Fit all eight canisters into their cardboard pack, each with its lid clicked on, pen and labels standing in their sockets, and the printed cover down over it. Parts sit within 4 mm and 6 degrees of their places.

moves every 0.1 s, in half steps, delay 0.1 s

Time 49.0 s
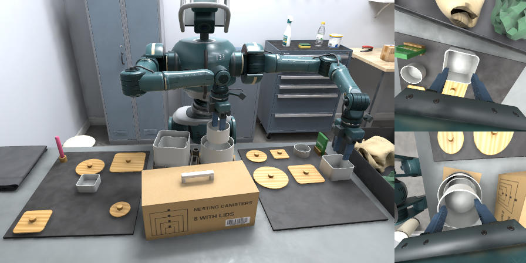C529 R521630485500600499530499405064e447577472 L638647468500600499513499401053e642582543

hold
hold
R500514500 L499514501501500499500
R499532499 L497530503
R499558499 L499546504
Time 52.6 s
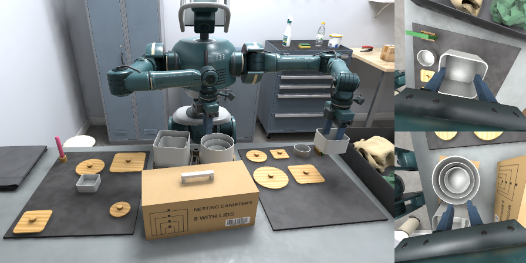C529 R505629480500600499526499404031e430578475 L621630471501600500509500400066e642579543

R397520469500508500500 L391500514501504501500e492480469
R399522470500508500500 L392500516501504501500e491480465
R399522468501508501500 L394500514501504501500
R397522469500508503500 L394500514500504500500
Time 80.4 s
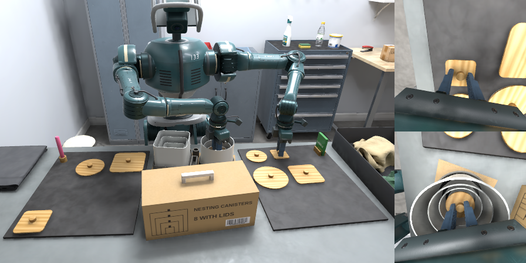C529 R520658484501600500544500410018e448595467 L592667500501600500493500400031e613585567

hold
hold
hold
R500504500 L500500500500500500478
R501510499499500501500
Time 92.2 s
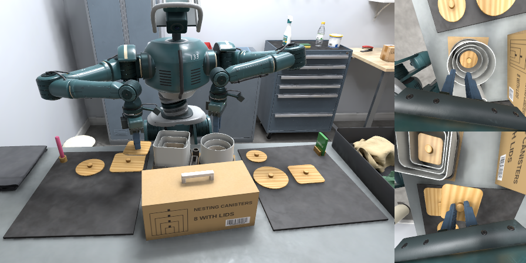C529 R450636469500600499533499406018e376584479 L527635492501600499470500405023e597567517

R585488568501504499500 L610524507
R584490569501504499500 L610526507
R581496566500504500500 L607532507500502497500
R576502560500504500500 L605542507e533528594
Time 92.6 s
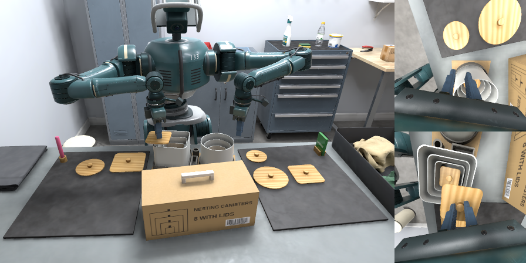C529 R467634483500600499530499405018e394583468 L550641494501600500468500405023e609576539

R553510543 L586556505500502500500
R529516524501502499500 L565566504
R511512509 L538560502
L517544500
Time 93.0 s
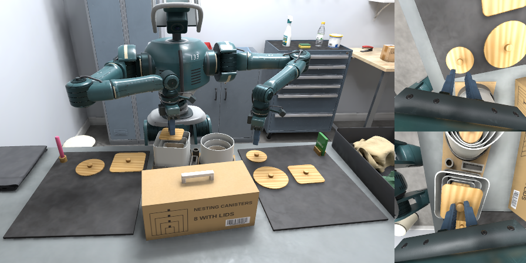C529 R475637489500600499529499404018e405584464 L565654495500600500468500405023e612581551

R500500500 L504522499
hold
hold
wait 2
R499510499 L497500500500500500511
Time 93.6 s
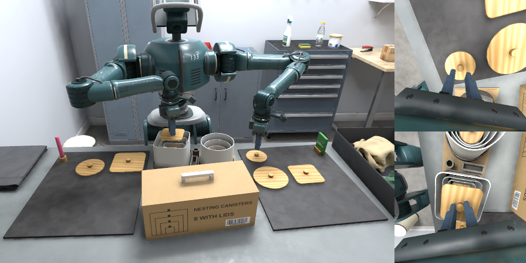C529 R475637489500600499529499404018e405585464 L566657495501600500468500405023e612582550

R499524499
R500546500 L500502500
R500560500 L500504500
R500556500 L500512500
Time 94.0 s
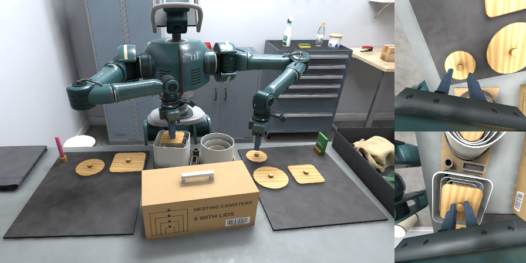C529 R475644489500600499529499404018e404590465 L565657495501600500468500405034e612582550

R500546500 L500520500
R500534500 L501532501
R500524500e504506501 L501540501
R500520500 L500536500
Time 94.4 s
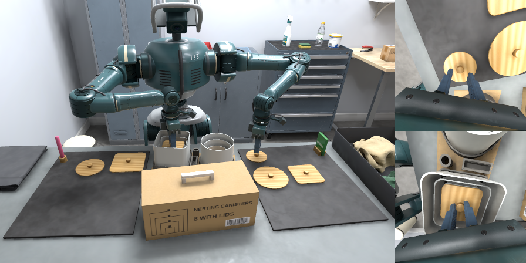C529 R475653489500600499529499404018e404594465 L565662495501600500468500405034e612583548

R500522500 L500526500
R499528501 L500514500
R499530501
hold
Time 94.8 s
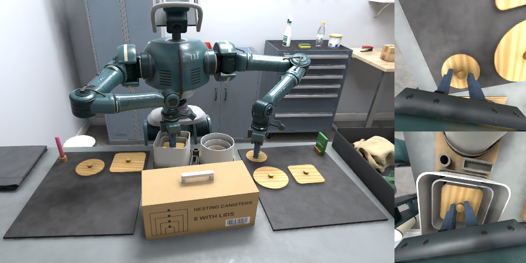C529 R475654489500600499529499404019e404594465 L565667496501600500468500405034e612584547

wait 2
L500500497
R499524501
R499514501
R499500501
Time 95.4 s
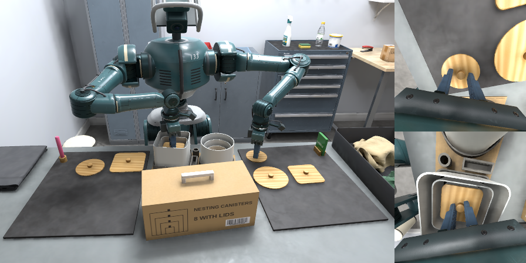C529 R475654489500600499529499404019e405594465 L565667495501600500468500405034e612584547

R499486501
R499478501
R500476500
hold
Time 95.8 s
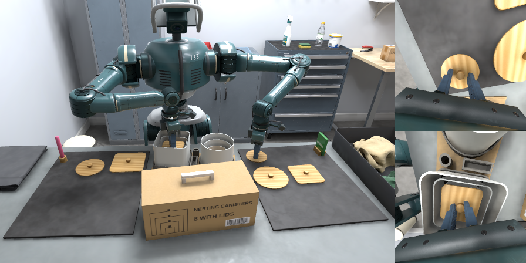C529 R475651489500600499529499404019e404592465 L565667495501600500468500405034e612584547

hold
R500498500
hold
R500498500
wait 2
R500506500500498500500 L500500500500500500475
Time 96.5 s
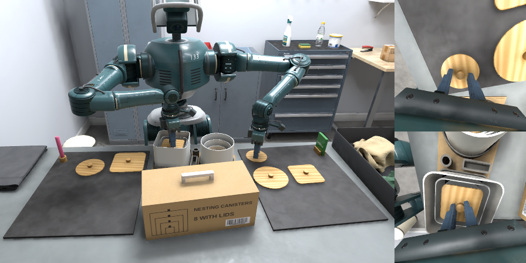C529 R475650489500600499529499404019e404592465 L565667495501600500468500405034e612584547

R501514501
R501518501
R500514500
R500508500
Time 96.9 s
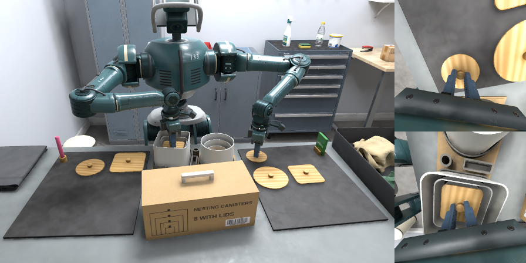C529 R475653489500600499530499405019e405593465 L565667495501600500468500405018e612584547

hold
hold
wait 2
R500500500499500501510 L500488500
R500498500499500501505 L500472500
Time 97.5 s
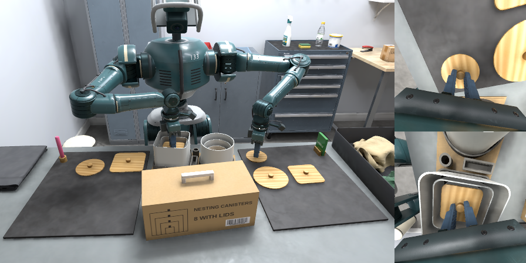C529 R475653489500600499530499405019e405594465 L565667495501600500468500405018e612584548

L500446500
R500498500 L496424499
R500498500 L486410497
R500494500 L473408493e496468487
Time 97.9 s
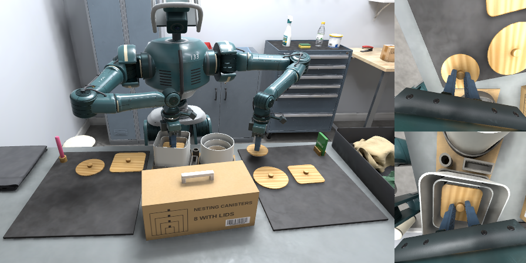C529 R475653489500600499530499405024e405593465 L565654495501600500468500405018e612581551

R500484500 L453416490
R499468501 L434432484
R500442500 L418456479
R494420497 L408476478e462462406
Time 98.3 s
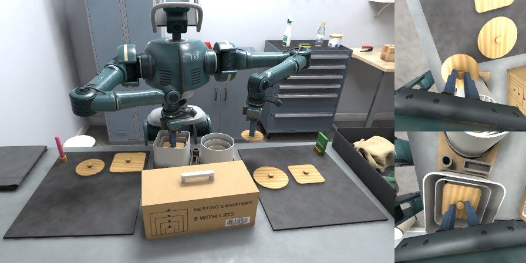C529 R475648490500600499530499405024e405589465 L553637492501600500468500405018e609573538

R473422487500498500500 L401492476
R448442475500496500500 L401500476
R425478467501496499500 L404502476
R413512462500496500500e392504547 L415502479
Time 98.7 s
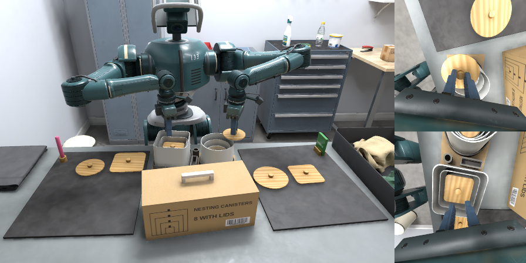C529 R468634486500600498532498405024e393583468 L533635487501600500468500405018e597568517

R404530462500494500500e390508559 L438502485
R404532465500494500500 L463502491
R403532469500494500500 L482502496
R403532475499494501500
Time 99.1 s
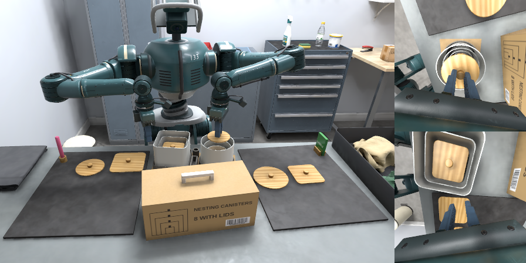C529 R448639478501600499535499406024e370586483 L521636484501600500468500405018e590567509

R401532479500494503500
R398532482501494501500
R397532489500494500500
R395532493
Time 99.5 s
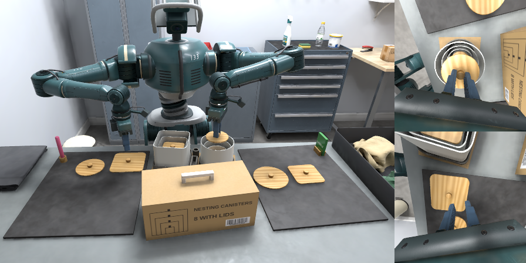C529 R426646474500600499539499408024e355587503 L521636484500600499468500405018e590567509

R397532500499494501500
R400532503500494500500
R402530506500494500500
R411526506
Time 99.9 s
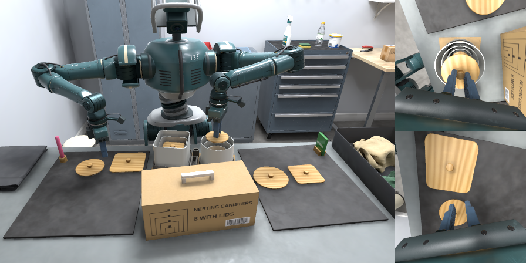C529 R405653474501600499543499410024e347585524 L521636484500600500468500405018e590567509

R433520506499496501500
R460512505
R482506501
hold
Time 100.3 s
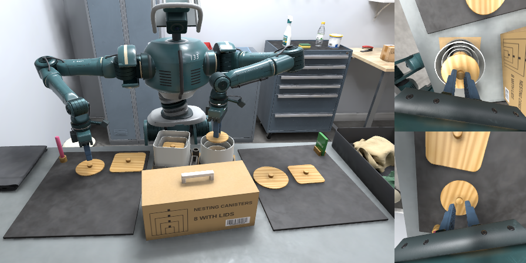C529 R392657475500600499545499411024e346583532 L521636484500600500468500405018e590567509

R500500500
hold
hold
R500500500500500500511 L503510500
R500502500 L503524500
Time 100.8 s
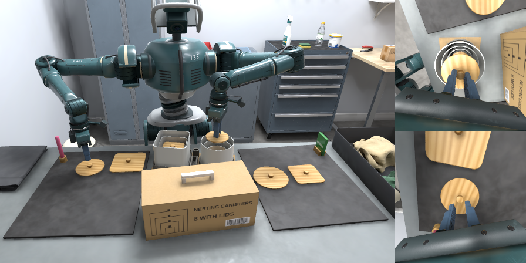C529 R392657475500600499545499411025e346583532 L521637484501600499468500405018e590568509

L503548500501500501500
R500504500 L501562499
R501510499501500501500 L500558500e494526489
R503520500 L500546500e493516490
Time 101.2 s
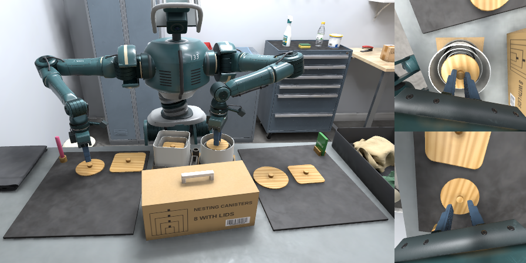C529 R392658475500600499545499411035e346583531 L521648484500600500468500405018e590573507

R501532501 L500534500
R501540501501500499500 L501526501
R501536501 L499522501
R501526501 L500522500
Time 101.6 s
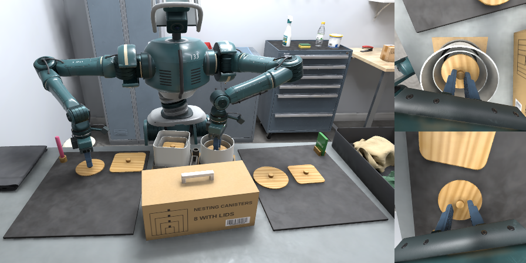C529 R393665475500600500545500411035e346583528 L521653484500600500468500405018e589575506

R500514500 L501530501
L501534501
hold
R500500497501500501500 L501530501
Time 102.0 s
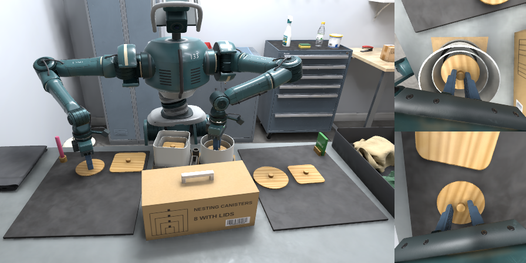C529 R392667476500600500545500411035e346584527 L521654484501600499468500405019e589576506

hold
L501528501
L501522501
L501514501
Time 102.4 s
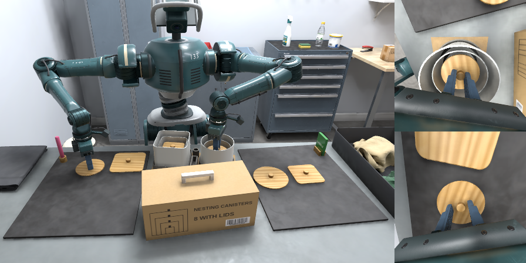C529 R392667475500600500545500411035e347584527 L521654484500600499467500405018e589576506

L501498501
L501484501
L500476500
L500476500
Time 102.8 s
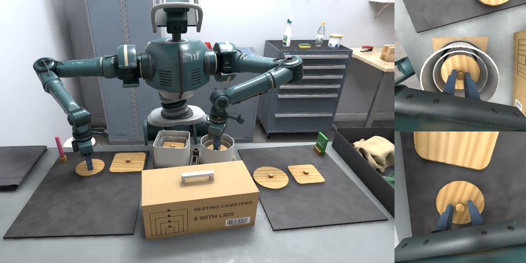C529 R393667475500600500545500411035e346584527 L521651484500600500468500405018e590575507

L500486500
hold
L500498500
L500498500
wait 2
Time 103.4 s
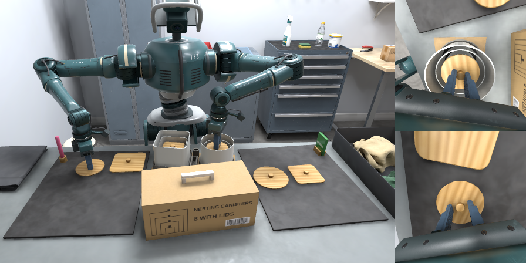C529 R392667475500600500545500411035e347584527 L521649484500600500468500405018e590574507

R500500500500500500475 L500508500499500499500
L499516501
L499520501500500497500
L499516499
